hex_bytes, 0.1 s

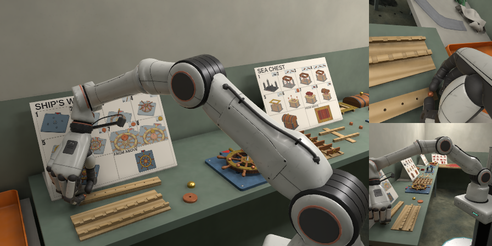R -300 589 851, 4 99 13, -33 14 -93, 4, tips 24 48 155, 26 85 156, 9 61 105, -14 58 94, -30 56 85. Base. Camera 603, 0 38 92, 100 1 0

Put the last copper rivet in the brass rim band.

7FF7FE7F1800800800F74800800800800800800800800800800800800800800800800800800
